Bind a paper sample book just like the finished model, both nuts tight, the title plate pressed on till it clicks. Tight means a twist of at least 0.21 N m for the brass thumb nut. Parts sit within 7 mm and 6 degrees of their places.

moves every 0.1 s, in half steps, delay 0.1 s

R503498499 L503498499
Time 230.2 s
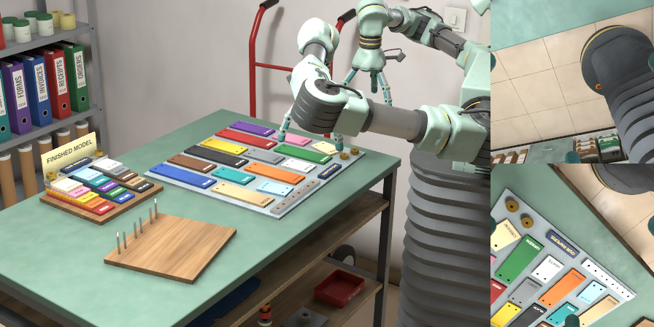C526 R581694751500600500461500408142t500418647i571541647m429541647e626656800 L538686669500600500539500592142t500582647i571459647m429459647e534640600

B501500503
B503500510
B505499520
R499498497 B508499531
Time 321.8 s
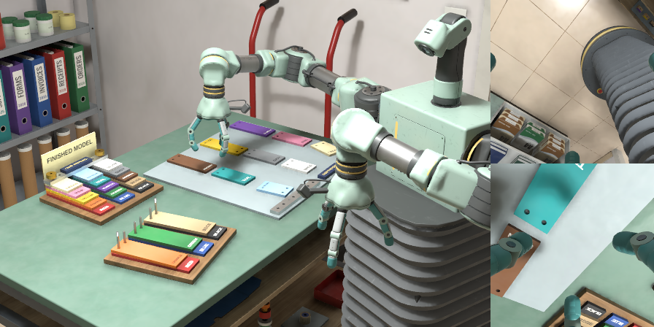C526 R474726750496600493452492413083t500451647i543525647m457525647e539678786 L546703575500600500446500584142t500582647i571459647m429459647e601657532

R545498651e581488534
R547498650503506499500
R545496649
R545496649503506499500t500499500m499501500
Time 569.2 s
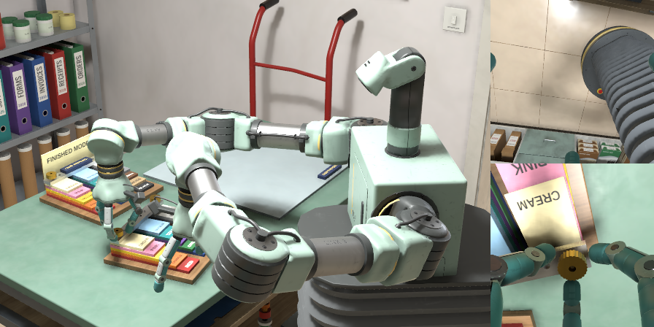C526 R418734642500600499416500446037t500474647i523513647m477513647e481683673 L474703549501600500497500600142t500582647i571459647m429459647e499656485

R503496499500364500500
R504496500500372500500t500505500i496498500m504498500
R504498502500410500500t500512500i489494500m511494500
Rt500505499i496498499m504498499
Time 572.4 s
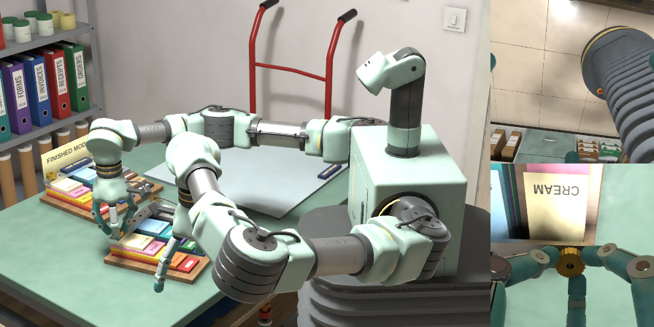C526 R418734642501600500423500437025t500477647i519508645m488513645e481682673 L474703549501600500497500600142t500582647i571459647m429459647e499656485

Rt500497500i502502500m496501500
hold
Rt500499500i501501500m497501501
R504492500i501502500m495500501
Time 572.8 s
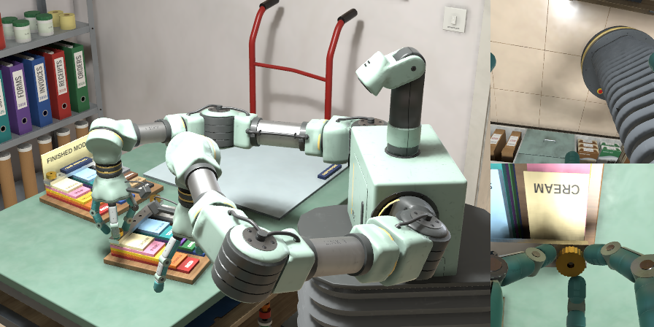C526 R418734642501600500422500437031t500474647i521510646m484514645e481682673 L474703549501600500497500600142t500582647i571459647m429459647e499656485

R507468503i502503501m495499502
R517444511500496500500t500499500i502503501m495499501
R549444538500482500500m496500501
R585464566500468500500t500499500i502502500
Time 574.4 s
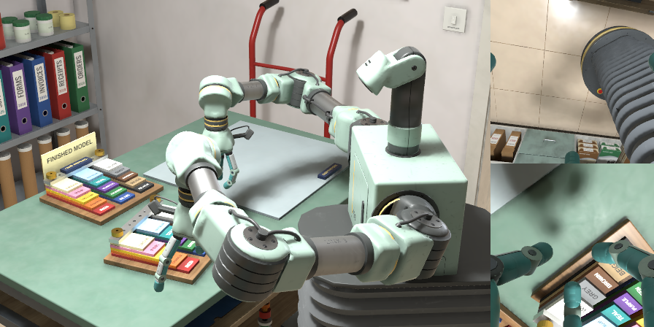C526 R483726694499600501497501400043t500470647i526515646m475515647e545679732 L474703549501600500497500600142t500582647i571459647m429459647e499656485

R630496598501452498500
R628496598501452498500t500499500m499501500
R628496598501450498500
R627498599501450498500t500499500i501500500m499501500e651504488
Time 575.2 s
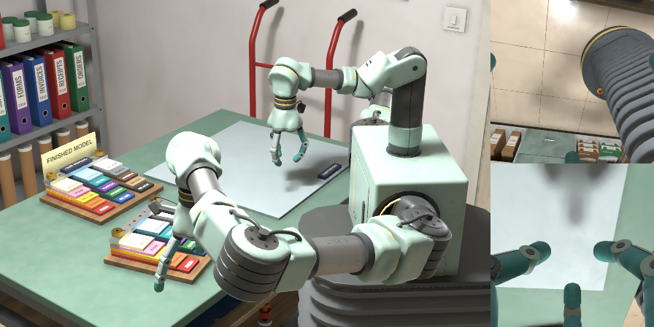C526 R528726729499600500552500415047t500468647i527515646m473516647e600678729 L474703549501600500497500600142t500582647i571459647m429459647e499657485

R629496600503450499500e601470451
R626500597503452499500e585476453
R608520583500458500500
R582546563500468500500
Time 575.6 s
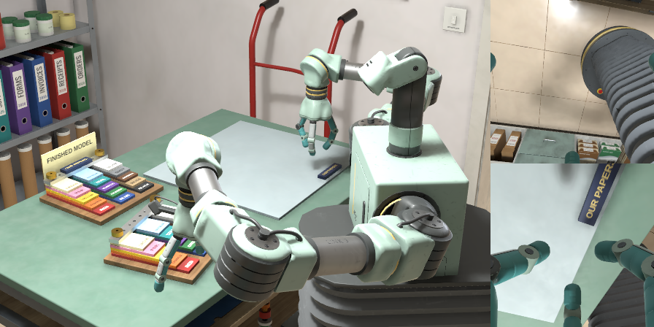C526 R550726747500600500575501433049t500468647i528516646m472517647e617674721 L474703549501600500497500600142t500582647i571459647m429459647e499657485

R547564537500480500500
R522568516
R506550502
hold
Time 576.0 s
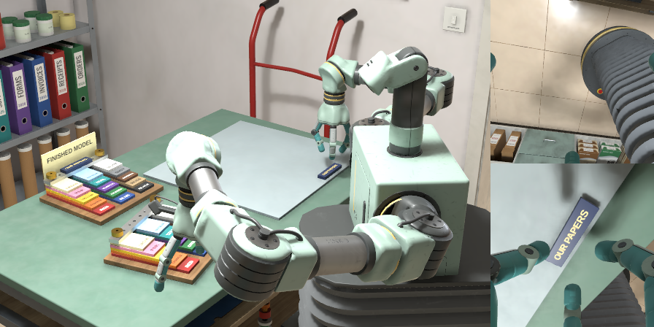C526 R558737753500600499582500443049t500468647i528516647m472517647e620677719 L474703549501600500497500600142t500582647i571459647m429459647e499657485

hold
R502496496502500501500
hold
hold
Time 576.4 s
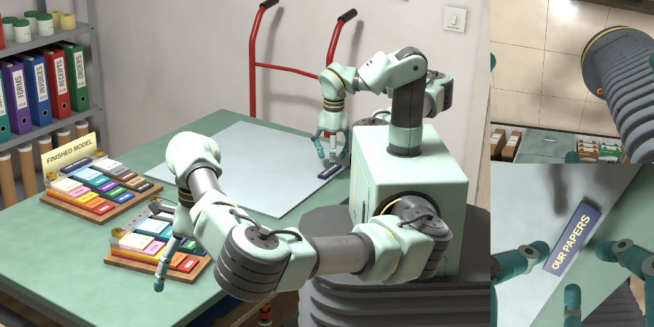C526 R558739753500600500582500443049t500468647i528516647m472517647e620678719 L474703549501600500497500600142t500582647i571459647m429459647e499657485

hold
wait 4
R504518495
R505540493500498500500e499526502
R507554494e498536499
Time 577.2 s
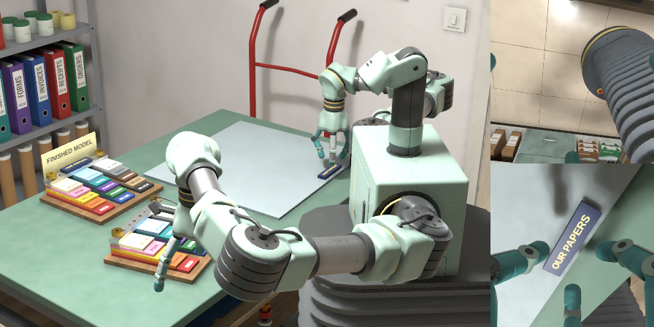C526 R558741753500600500582501443049t500468647i528516647m472517647e620679719 L474703549501600500497500600142t500582647i571459647m429459647e499657485

R503548497
R503532499500500500500
R503516499
hold
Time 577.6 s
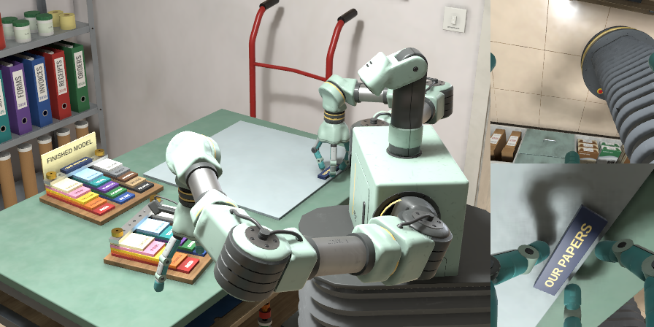C526 R558749753500600500582500443049t500468647i528516647m472517647e620684719 L474703549501600500497500600142t500582647i571459647m429459647e499657485

R503500499
hold
Rt500509500i493496500m507496500
Rt500512500i490494500m510494500
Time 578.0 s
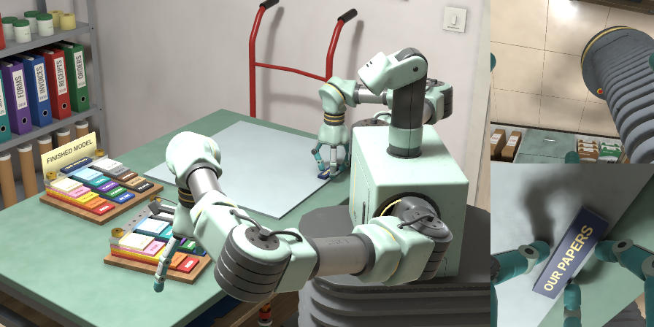C526 R558749753500600500582500443048t500468647i528516646m472516647e620684719 L474703549501600500497500600142t500582647i571459647m429459647e499657485

Rt500511500i490494500m510494500
Rt500502499i498499499m502498499
Rt500505497i496496497m504496497
Rt500508496i493494496m507494496
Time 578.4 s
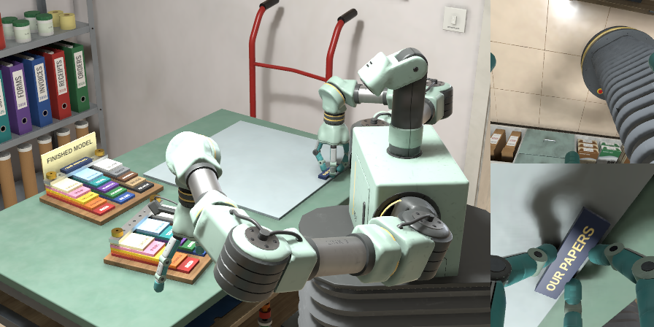C526 R558749753500600500582500443035t500475647i522514647m478514647e620684719 L474703549501600500497500600142t500582647i571459647m429459647e499657485

Rt500507497i494494497m506495497
R503500497t500509497i494494497m506494497
Ri496494498
hold
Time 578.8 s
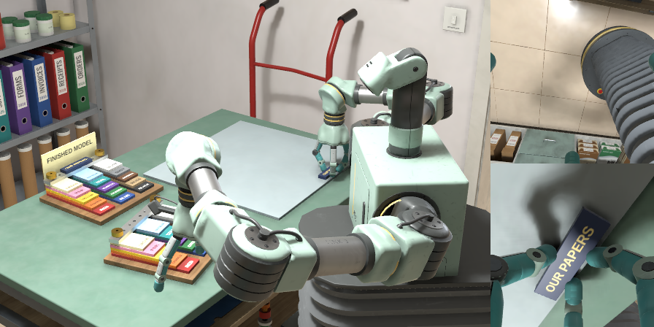C526 R558749753499600500582501443031t500475646i519512645m481513645e620684719 L474703549501600500497500600142t500582647i571459647m429459647e499657485

Rm504494498
hold
R503496497i498494499m502494499
R503490497t500508498i499494499m501494499
R503474497t500507498i500495499m500495499
R501448498
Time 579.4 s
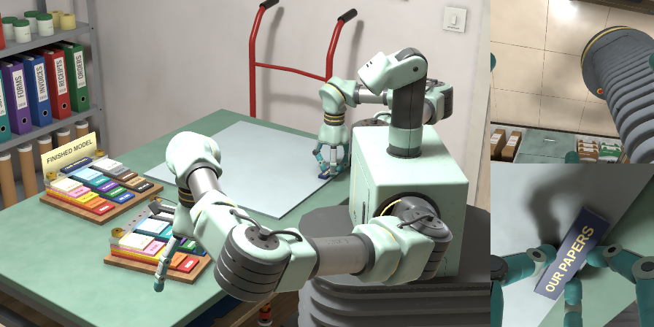C526 R558749753500600500582500443032t500474647i520512646m480512646e620683719 L474703549501600500497500600142t500582647i571459647m429459647e499657485

R501426498i500496499m500496499
R501412498e495458502
R491410490e492458503
R473410478e477462512
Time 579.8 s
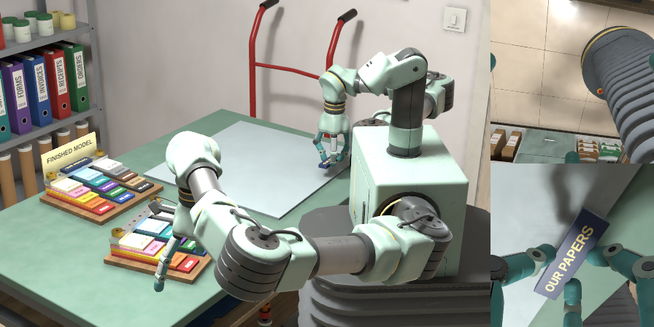C526 R558737753500600500582500443033t500474647i520512646m480512646e620676719 L474703549501600500497500600142t500582647i571459647m429459647e499657485

R439428455500498500500m500496500e462474523
R405458432500496500500e439494537
R381484413500494500500e417512547
R370496406500494500500
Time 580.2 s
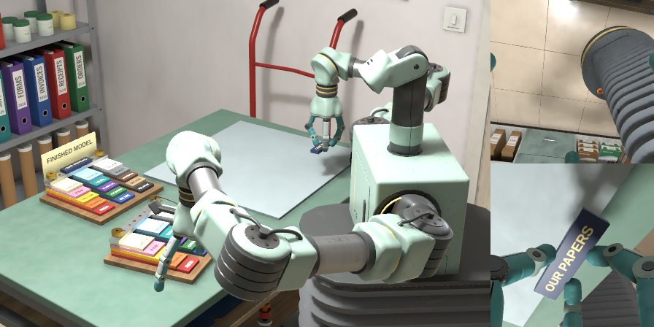C526 R547726745500600500583500444033t500474647i520512646m479513646e612673724 L474703549501600500497500600142t500582647i571459647m429459647e499657485

R369496403500494500500
R369496403499494502500
R369498403499494502500
R369498403499494502500
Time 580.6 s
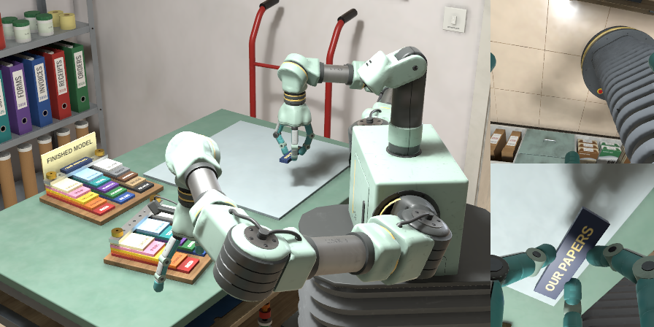C526 R523726728500600501585500448033t500474647i520512646m479513646e590675732 L474703549501600500497500600142t500582647i571459647m429459647e499657485

R369498403499494502500
R369496403499494502500
R370496406501494503500
R370496406501494503500
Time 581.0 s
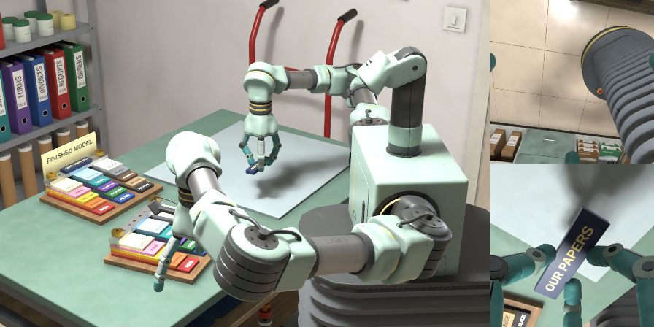C526 R500726712499600500587501451033t500474647i520512646m479513646e562679735 L474703549501600500497500600142t500582647i571459647m429459647e499657485

R369496403501494503500i501496500e333516469 Le500500500
R369496403499494502500
R369496403501494503500
R371496404501494503500
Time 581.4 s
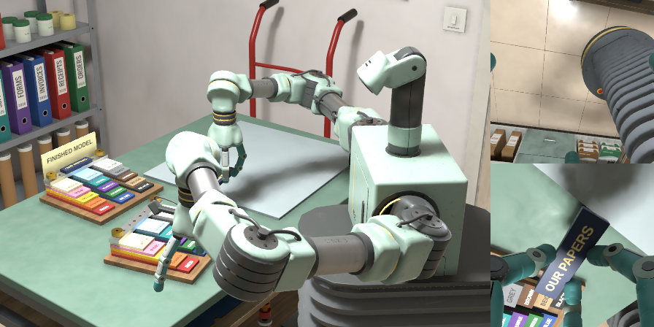C526 R476726696499600501589501454033t500474647i521512646m479513646e533681729 L474703549500600500497500600142t500582647i571459647m429459647e499656485

R371498404501494503500
R371498404499494502500
R368498405499494502500
R368496405501492503500
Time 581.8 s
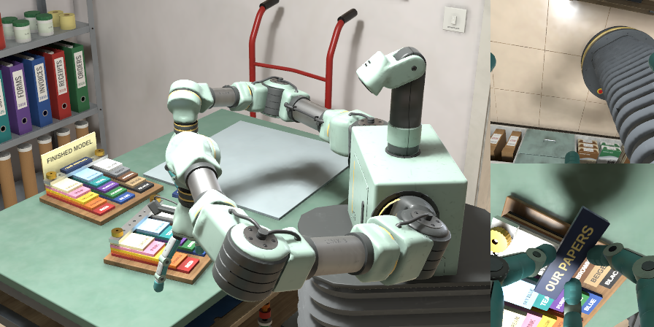C526 R453726679499600500590501457033t500474647i521512646m479513646e509681714 L474703549501600500497500600142t500582647i571459647m429459647e499656485

R381502413
R401512426501494503500
R433524448
R463534474
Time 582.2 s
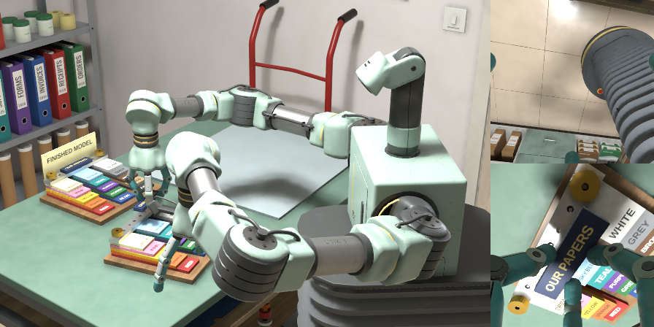C526 R432728665499600501592502460033t500474647i521512646m479513646e493680697 L474703549501600500497500600142t500582647i571459647m429459647e499656485

R491532492
R502520501
hold
hold
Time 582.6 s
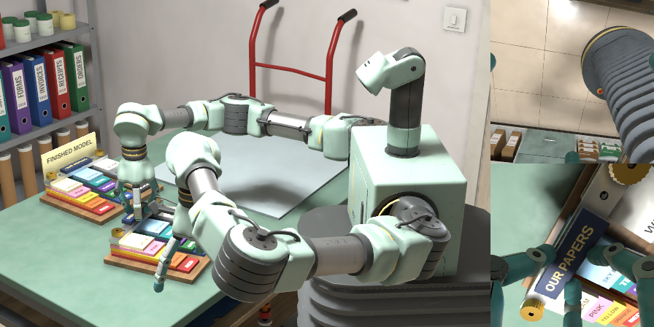C526 R429733662498600501592502461033t500474647i521512646m479513646e492683695 L474703549501600500497500600142t500582647i571459647m429459647e499656485

hold
R501498498
R503500499500502500500
R503502499
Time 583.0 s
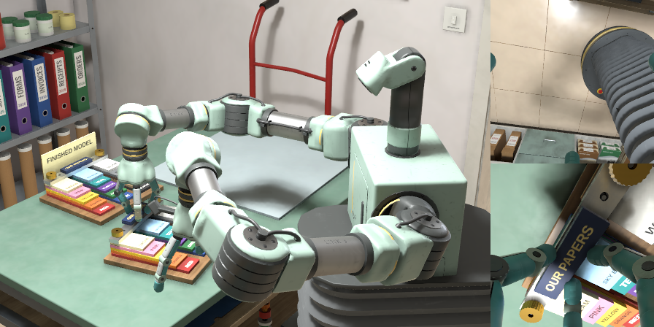C526 R429733662498600501592502461033t500474647i521512646m479513646e492683695 L474703549501600500497500600142t500582647i571459647m429459647e499656485

R503504499
R503504499
R503504499
hold
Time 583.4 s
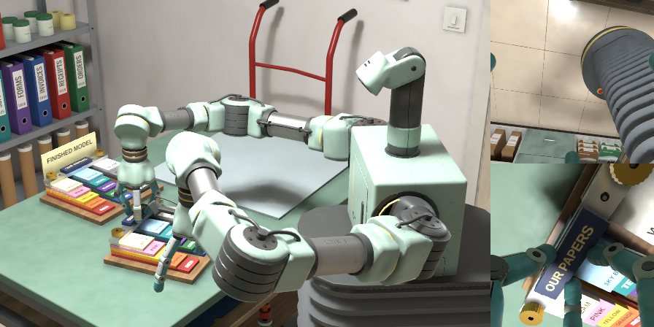C526 R429734662498600501592502460033t500474647i521512646m479513646e492684695 L474703549501600500497500600142t500582647i571459647m429459647e499656485

hold
hold
R503500499498500499500
Rt500505498i500497499m500497499
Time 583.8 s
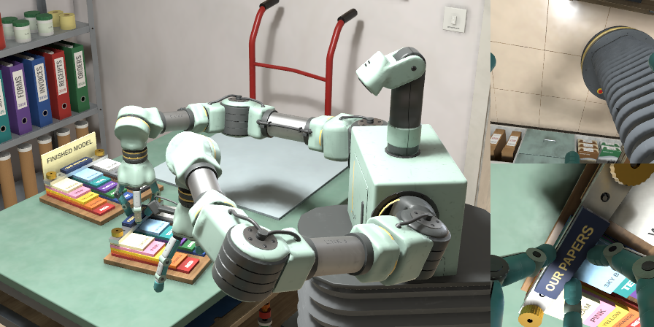C526 R429735662498600501592502460033t500474647i521512646m480513646e492684695 L474703549501600500497500600142t500582647i571459647m429459647e499656485

R503502499t500502500i500499500m500499500
Rt500499500i501500500m499500500
R503498499t500498500i502501500m498501500
Rt500497499i504502500m496502500
Rt500496500i505502500m495502500
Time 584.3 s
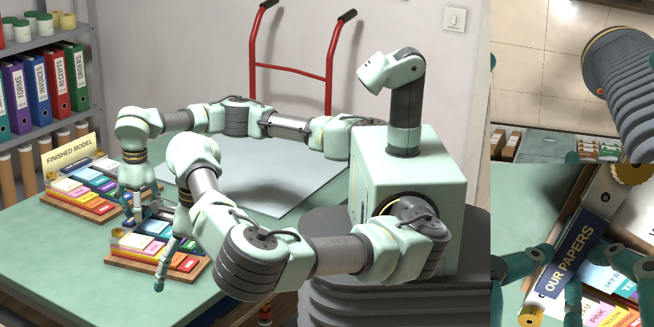C526 R429735662498600500592502460036t500472647i522513646m479514646e492684695 L474703549501600500497500600142t500582647i571459647m429459647e499656485

hold
Rt500498500m497501500
Ri502501500
hold
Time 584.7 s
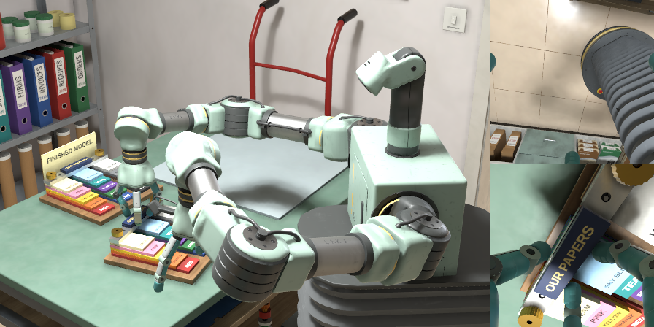C526 R429735662498600500592502460046t500469647i527516646m474516646e492684695 L474703549501600500497500600142t500582647i571459647m429459647e499656485

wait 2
R497482503t500492499i507504500m492504500
R489470506t500486499i512507500m487507500
R472472514501498498500t500488500m489506500
R462486519500498496500
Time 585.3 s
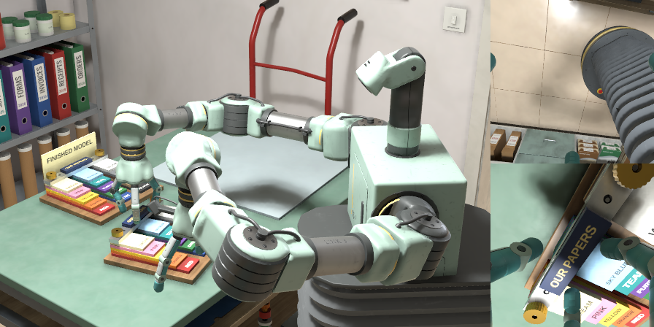C526 R427732664499600500592501460069t500457646i536521646m463521646e491682694 L474703549501600500497500600142t500582647i571459647m429459647e499656485

R467496516
hold
R497498501
hold
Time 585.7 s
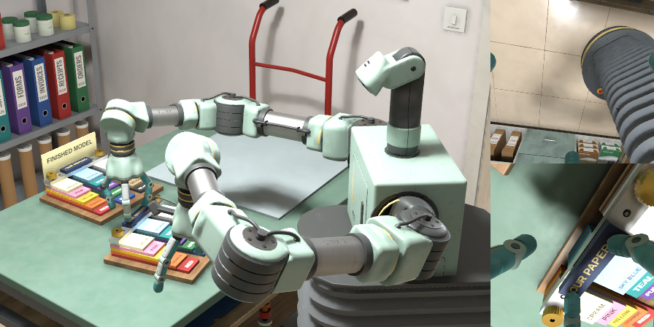C526 R422732666501600500592499461074t500455647i539522646m461522646e489680690 L474703549501600500497500600142t500582647i571459647m429459647e499656485

hold
hold
hold
R503500499
R503506499
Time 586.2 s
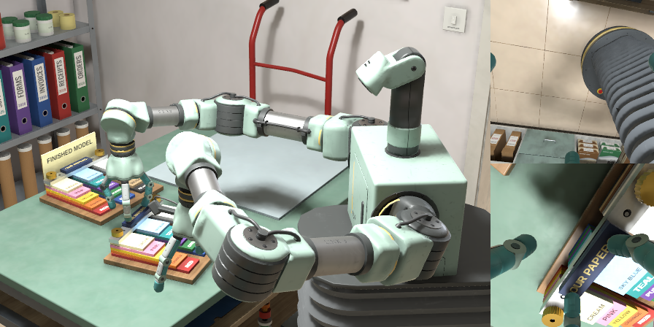C526 R422732666500600500592500461074t500455647i539522646m461522646e489681690 L474703549501600500497500600142t500582647i571459647m429459647e499656485

R503512499
R503516499
R503520499i500500501
R503524499
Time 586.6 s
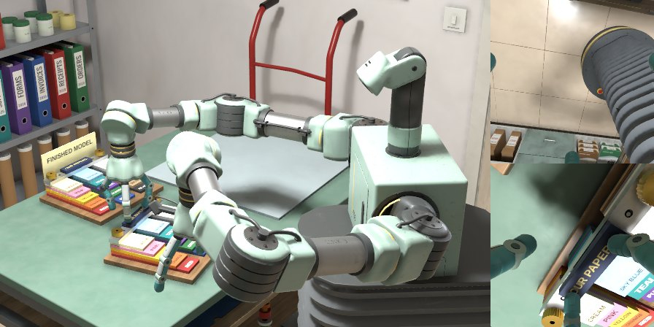C526 R422733665500600499592500461074t500455647i539522646m462522646e489681689 L474703549500600500497500600142t500582647i571459647m429459647e499656485

R502526501m499501501
R502528501
R502530501i499501502m498501502
hold
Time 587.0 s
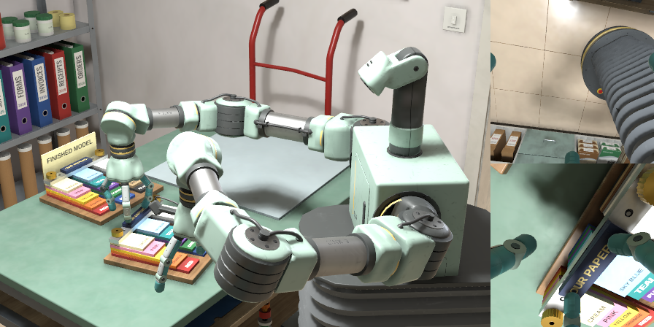C526 R422733665501600499592499461074t500455647i540522645m462522646e488681689 L474703549500600500497500600142t500582647i571459647m429459647e499656485

Ri498502502
Rm497502502
hold
Ri498502503
Rm496502503
Ri497502503
R504520502
R504498502i497503502m495503502
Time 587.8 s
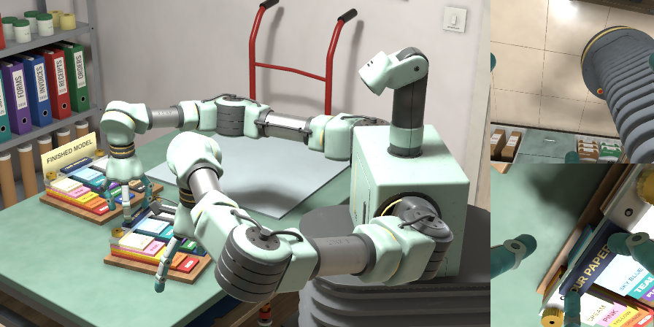C526 R422733665501600499592499461073t500455647i540522647m462522647e488681688 L474703549500600500497500600142t500582647i571459647m429459647e499656485

R513470501t500498500i500504502m493504502
R524440499i501505501m493505501
R546414500t500494500i506503499m493504499
R569404501i505501498m498501498
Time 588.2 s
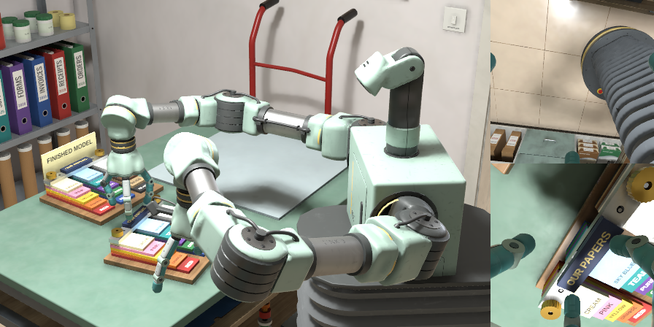C526 R425725666500600500592499461083t500452647i540526648m455526648e490676692 L473703549501600500497500600142t500582647i571459647m429459647e499656485

R582406502t500493500i508502498m497502498
R584410501t500495500
R577418502t500494500i506503500m496502500
R567428500i504502500
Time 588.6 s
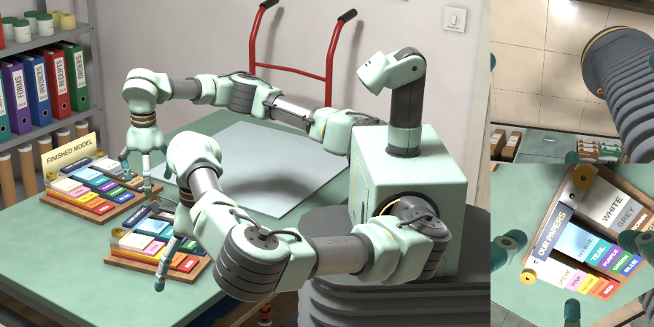C526 R439710666499600500592501461095t500444647i548528647m452528647e498668701 L474703549500600500497500600142t500582647i571459647m429459647e499656485

R550448499
R529470499i501500500m499501500
hold
hold
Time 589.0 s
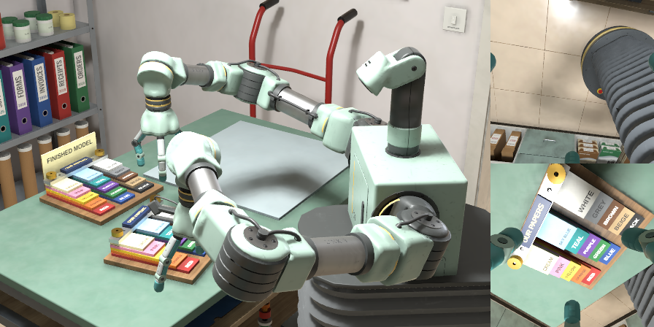C526 R445703666500600500592500461100t500442647i550529647m450529647e501665704 L474703549501600500497500600142t500582647i571459647m429459647e499656485

hold
hold
hold
hold
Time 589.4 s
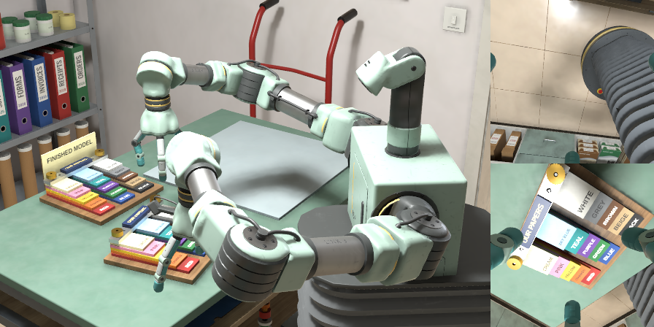C526 R445703666500600500592500461100t500442647i550529647m450529647e501665704 L474703549501600500497500600142t500582647i571459647m429459647e499656485

hold
hold
hold
hold
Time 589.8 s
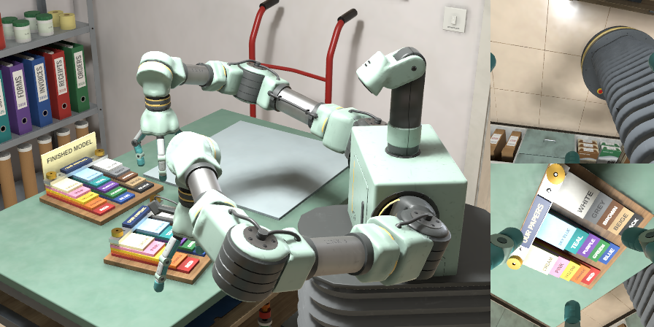C526 R445703666500600500592500461100t500442647i550529647m450529647e501665704 L474703549501600500497500600142t500582647i571459647m429459647e499656485

hold
hold
hold
hold
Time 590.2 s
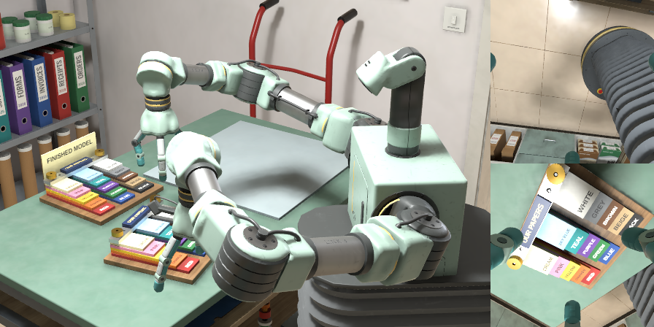C526 R445703666500600500592500461100t500442647i550529647m450529647e501665704 L474703549501600500497500600142t500582647i571459647m429459647e499656485

done
